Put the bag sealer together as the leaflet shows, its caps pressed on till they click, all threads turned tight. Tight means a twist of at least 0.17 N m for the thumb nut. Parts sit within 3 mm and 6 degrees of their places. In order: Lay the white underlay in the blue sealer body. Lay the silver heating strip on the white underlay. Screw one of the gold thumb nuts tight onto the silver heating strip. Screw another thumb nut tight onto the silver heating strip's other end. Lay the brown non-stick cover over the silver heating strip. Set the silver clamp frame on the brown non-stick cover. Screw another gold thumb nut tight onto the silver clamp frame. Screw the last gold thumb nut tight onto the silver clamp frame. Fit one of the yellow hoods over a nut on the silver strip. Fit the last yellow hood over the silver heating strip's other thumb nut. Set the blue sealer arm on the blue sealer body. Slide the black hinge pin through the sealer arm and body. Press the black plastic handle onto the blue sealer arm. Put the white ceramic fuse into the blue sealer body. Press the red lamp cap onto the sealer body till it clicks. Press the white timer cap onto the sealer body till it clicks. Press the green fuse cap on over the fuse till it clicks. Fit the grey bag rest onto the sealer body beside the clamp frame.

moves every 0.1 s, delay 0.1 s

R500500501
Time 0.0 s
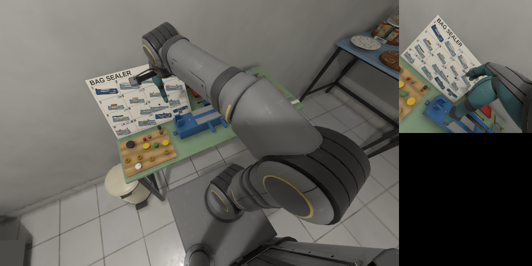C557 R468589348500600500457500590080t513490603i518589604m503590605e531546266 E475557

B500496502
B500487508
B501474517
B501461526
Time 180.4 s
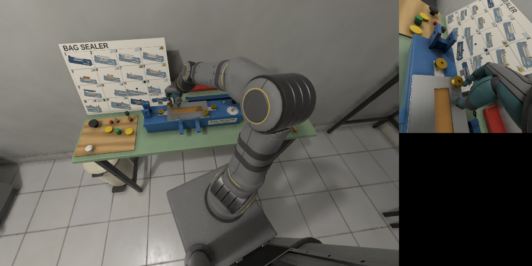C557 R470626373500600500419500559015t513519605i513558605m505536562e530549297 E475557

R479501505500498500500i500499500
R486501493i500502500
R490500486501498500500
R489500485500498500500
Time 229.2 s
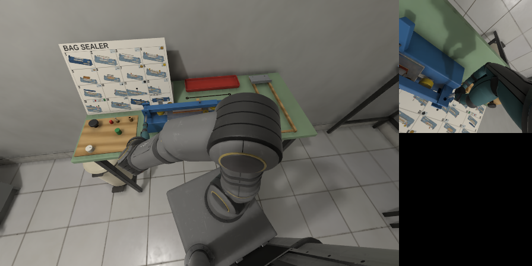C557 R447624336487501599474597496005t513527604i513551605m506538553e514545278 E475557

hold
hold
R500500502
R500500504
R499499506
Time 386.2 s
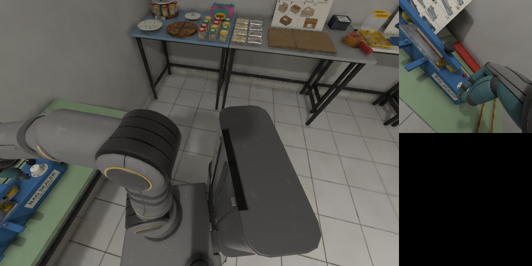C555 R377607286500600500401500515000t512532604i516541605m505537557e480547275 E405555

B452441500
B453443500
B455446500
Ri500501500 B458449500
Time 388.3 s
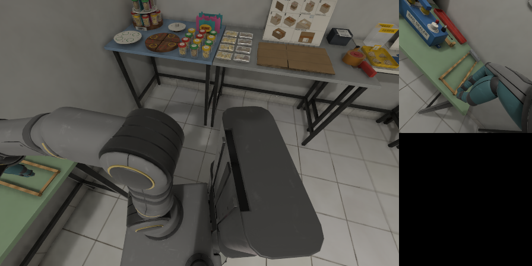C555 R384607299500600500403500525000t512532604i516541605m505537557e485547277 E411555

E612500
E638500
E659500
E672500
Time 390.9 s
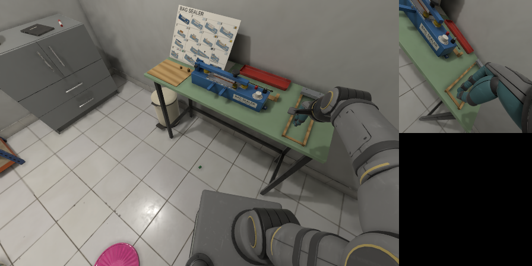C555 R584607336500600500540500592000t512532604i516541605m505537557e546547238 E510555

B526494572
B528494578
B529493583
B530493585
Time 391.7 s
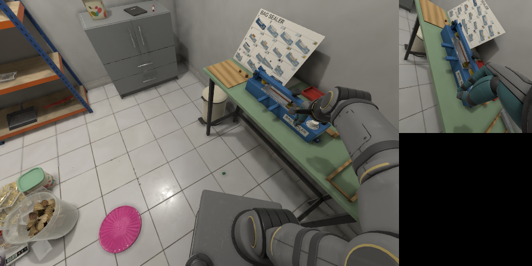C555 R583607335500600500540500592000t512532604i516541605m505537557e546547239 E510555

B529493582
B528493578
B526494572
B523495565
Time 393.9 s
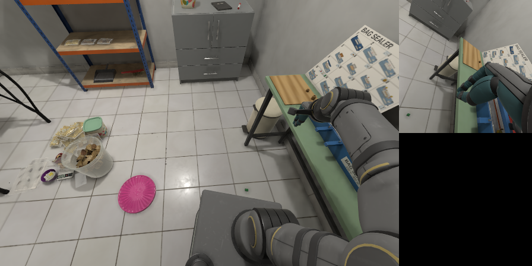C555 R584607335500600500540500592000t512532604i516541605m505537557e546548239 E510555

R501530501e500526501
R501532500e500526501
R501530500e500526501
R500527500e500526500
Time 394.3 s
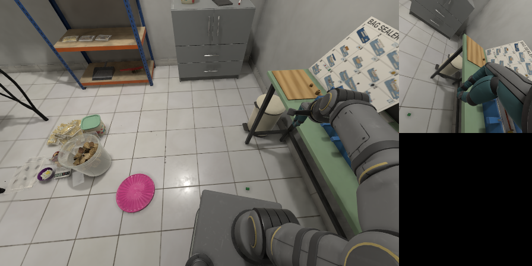C555 R584609335500600500540500592000t512532604i516541605m505537557e546548239 E510555

R500525501e500526500
R500525501i500501500e500526500
R501525501e500526500
R501526500e500526500
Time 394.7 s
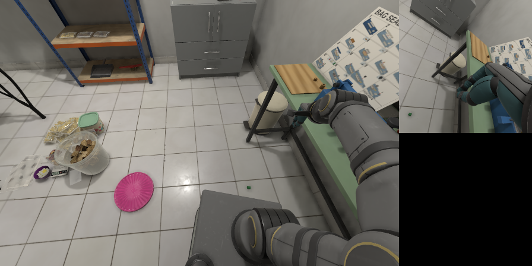C555 R584609336500600500540500592000t512532604i516541605m505537557e546547239 E510555

R501525500e500526500
R500526500e500526500
R500525501e500526500
R500527501e500526500
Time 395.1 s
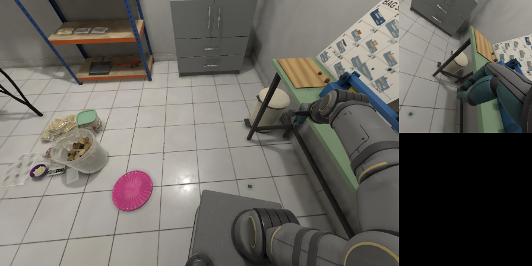C555 R584609335500600500540500592000t512532604i516541605m505537557e546547239 E510555

R500526501e500526500
R500526500i500501500e500526500
R500526500e500526500
R501526500e500526500
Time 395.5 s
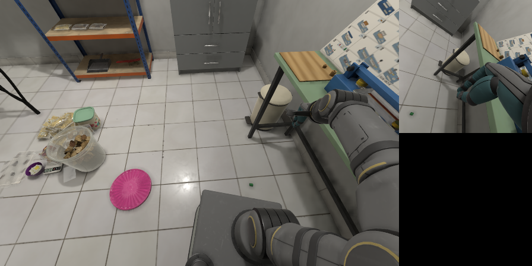C555 R583609335500600500540500592000t512532604i516541605m505537557e546547239 E510555

R501526501e500526500
R501525501e500526500
R500526501e500526500
R500526500e500526500
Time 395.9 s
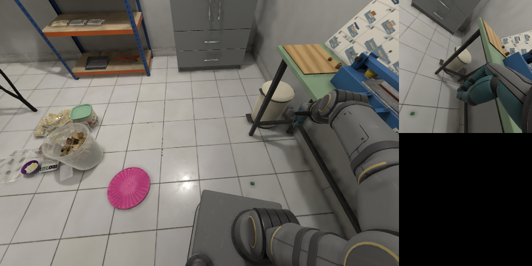C555 R584609336500600500540500592000t512532604i516541605m505537557e546547239 E510555

R500526500e500526500
R500526500i500501500e500526500
R500525501e500526500
R501526501e500526500
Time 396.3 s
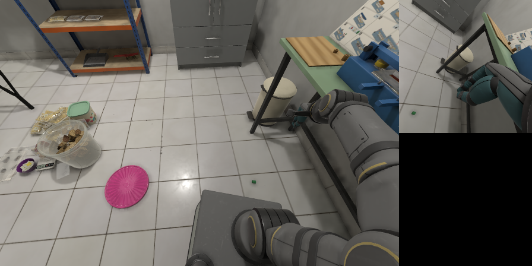C555 R583609335500600500540500592000t512532604i516541605m505537557e546548239 E510555

R501525501e500526500
R501526500e500526500
R500526500e500526500
R500526500e500526500
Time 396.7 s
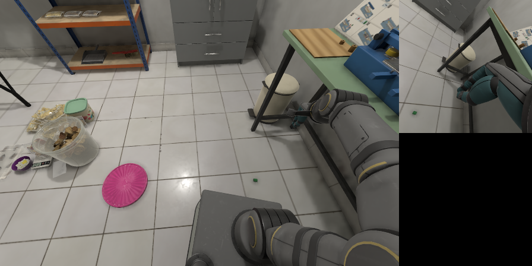C555 R584609336500600500540500592000t512532604i516541605m505537557e546548239 E510555

R500526500e500526500
R500526500i500501500e500526500
R500525500e500526500
R500526501e500526500
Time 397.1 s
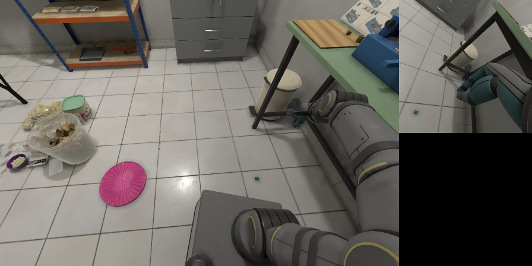C555 R583609335500600500540500592000t512532604i516541605m505537557e546548239 E510555

R501525501e500526500
R501526501e500526500
R501526500e500526500
R500526500e500526500
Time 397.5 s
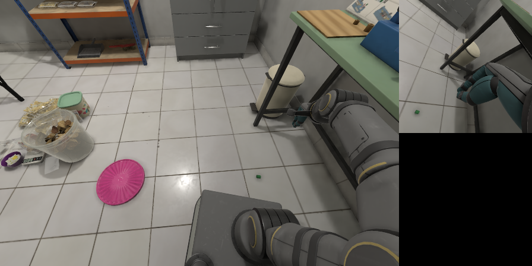C555 R584608336500600500540500592000t512532604i516541605m505537557e546548239 E510555

R500524500e500526499
R500520500i500501500e500526499
R500516501e500523499
R500512501e500517499
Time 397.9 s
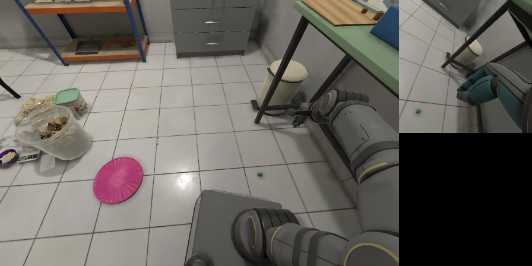C555 R584608335500600500540500592000t512532604i516541605m505537557e546548239 E510555

R500509501e500510500
hold
hold
hold
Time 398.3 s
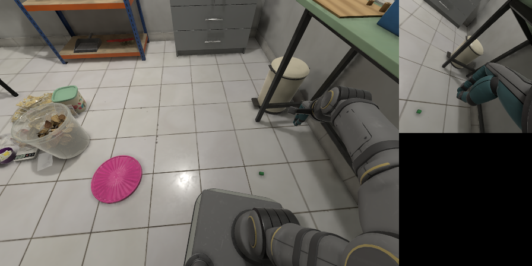C555 R583607336500600500540500592000t512532604i516541605m505537557e546547239 E510555

R502511500500504500500i500502500
R504522500500508500500t500497500i499507501m500500501
R507538501500512500500t500485501i498520503m500500503
R509549502500513500500t500477500i499525501m500500505
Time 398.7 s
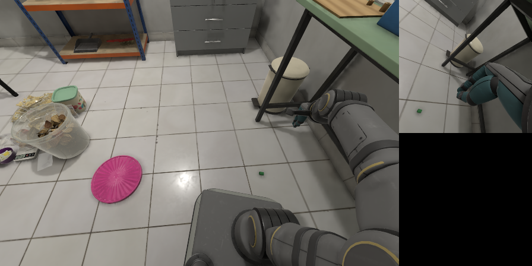C555 R585613336500600500546500589000t512529604i515545606m505537559e545547241 E510555

R511557502500513500500i498525500
R511560502500512500500t501489500i499514498
R511560501500508500500t501497500i499506499
R510558501i499500499
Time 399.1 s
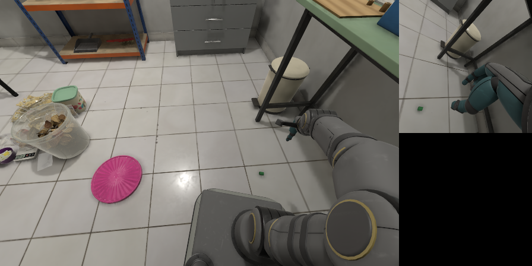C555 R588633336500600500559500581029t512510604i514568606m505537562e545545254 E510555

R508546501t500501500
R506534501t500501500
R505524501t500501500i500499500
R505521500t500501500
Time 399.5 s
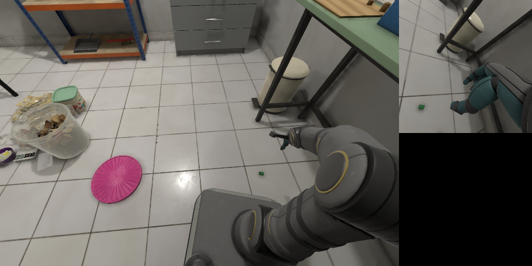C555 R590646337500600500559500580028t512511604i513567606m505537562e549546265 E510555

R504522500500500500500t500501500e492505529
R504528500e477511544
R507538502t500501500i500499499e465523565
R511547502e463537577
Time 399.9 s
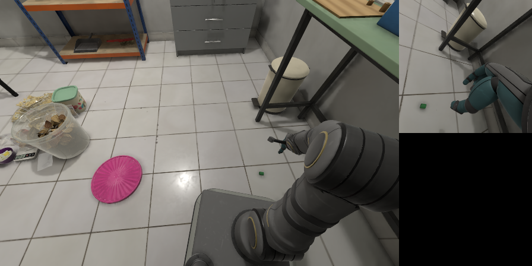C555 R591655336499600499559501581027t512512604i513566606m505537562e543550279 E510555

R513554503
R513558502502499502500
R513559502504495507500
R514560501506492513500e536556548
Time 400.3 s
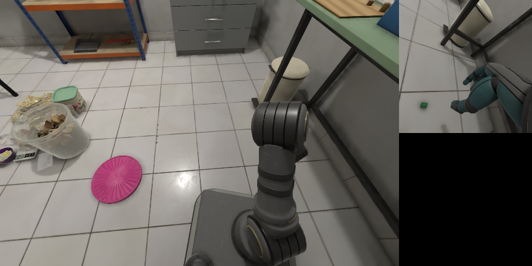C555 R596676338497600501558501582026t513512604i513566605m505537562e539567303 E510555

R513560500507490516500e549558538
R513561500508490518500e555561529
R513560500508490518500e558562518
R513560501508490518500e559565508
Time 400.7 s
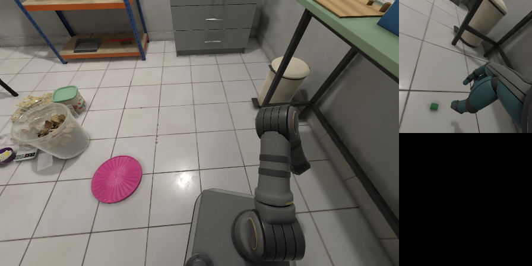C555 R599695338480598506548505588026t513512604i513566605m505537562e556588315 E510555

R513560501508490518500e556569499
R513559502509490518500
R513557501509490517500
R513553502509490517500
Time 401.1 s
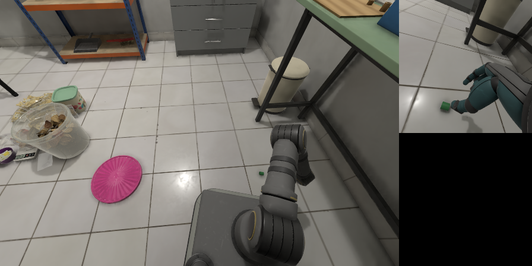C555 R603715338458590510535506594026t513512604i513566605m505537562e574612313 E510555

R512546502509490517500
R511537502509491517500
R510528502508492516500
R507519502507493513500
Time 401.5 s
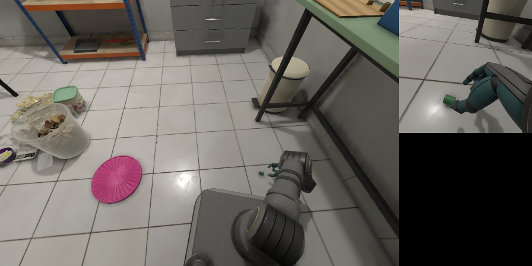C555 R606731338438578511521504598026t513512604i513566605m505537562e585636299 E510555

R504510501505495508500
hold
hold
R502499502501501500500
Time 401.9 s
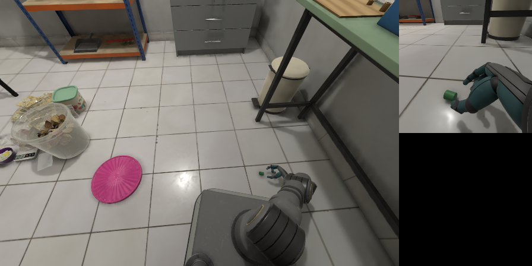C555 R606734339430571510515501599026t513512604i513566605m505537562e587646289 E510555

hold
hold
hold
hold
Re504498497
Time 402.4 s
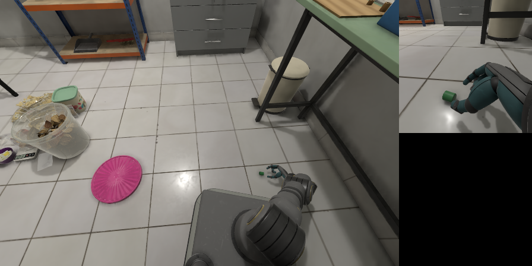C555 R606734339430571511516500599026t513512604i513566605m505537562e587646289 E510555

Re507496495
Re510494492
Re510495492
Re509496490
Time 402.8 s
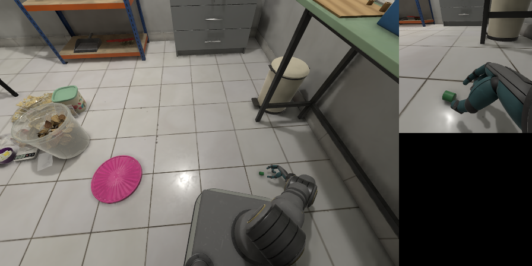C555 R606734339430571511516500599026t513512604i513566605m505537562e590645287 E510555

Re509497490
R498501500
R494508500500501500500
R489514501500502500500
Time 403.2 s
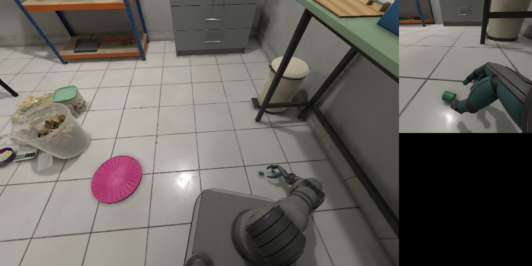C555 R605736339430571512516500599026t513512604i513566605m505537562e592644284 E510555

R486516502
R487514503
R488512502
R491508501
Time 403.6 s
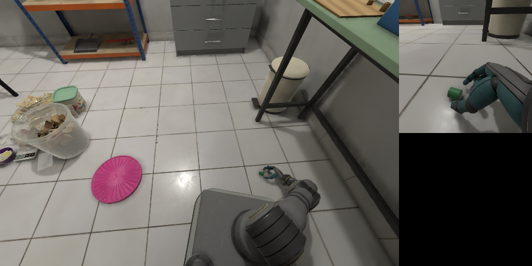C555 R601741340430571512518500598026t513512604i513566605m505537562e589648284 E510555

R495505501
hold
R500500500
hold
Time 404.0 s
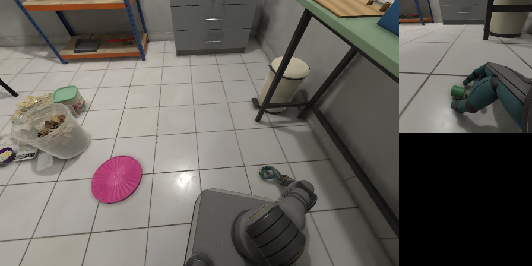C555 R600741340430571512518500598026t513512604i513566605m505537562e589649284 E510555

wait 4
R500500500
R499500500
hold
hold
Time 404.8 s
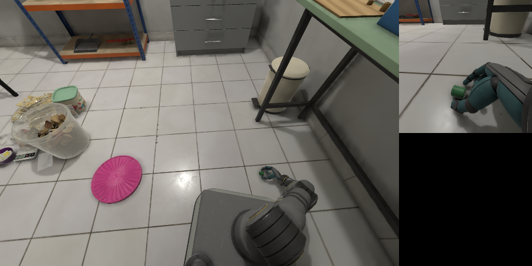C555 R600741340430571513518500598026t513512604i513566605m505537562e589648284 E510555

hold
Rt500504500i500496500
Rt500505500
Ri500496500
Rt500504500i500496500
